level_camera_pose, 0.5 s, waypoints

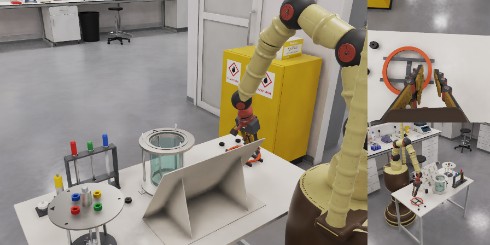R 316 732 1348, 30 92 24, 64 -1 -77, 25. Base. Camera 810, 0 41 91, 100 -1 0
R579683587530592524564499423025 B500500500

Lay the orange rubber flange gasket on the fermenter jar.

R583694589531592524564498424025
